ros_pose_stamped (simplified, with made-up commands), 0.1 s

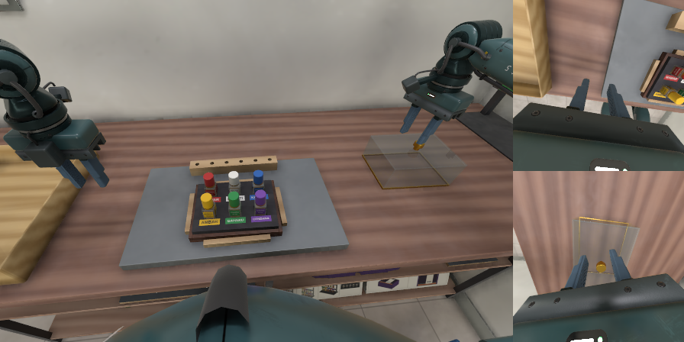R 528 -448 144, 1 0 -100, 95 31 1, 40. L 430 278 160, 1 0 -100, -6 -100 0, 34. Base. Camera 110 -8 477, 70 -7 -71, -10 -99 0
right_pose: {position: {x: 0.5279, y: -0.4477, z: 0.1441}, orientation: {x: 0.587, y: 0.810, z: 0.003, w: 0.003}}
right_gripper: {position: 0.0399}
left_pose: {position: {x: 0.4295, y: 0.2776, z: 0.1603}, orientation: {x: 1.000, y: -0.028, z: 0.004, w: 0.000}}
left_gripper: {position: 0.0340}
base: {forward: 0.0000, left: 0.0000, turn_left: 0.000}

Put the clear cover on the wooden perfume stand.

right_pose: {position: {x: 0.5385, y: -0.4808, z: 0.1411}, orientation: {x: 0.583, y: 0.812, z: -0.001, w: 0.005}}
left_pose: {position: {x: 0.4296, y: 0.2776, z: 0.1603}, orientation: {x: 1.000, y: -0.028, z: 0.004, w: 0.000}}
base: {forward: 0.0000, left: -0.0001, turn_left: 0.000}
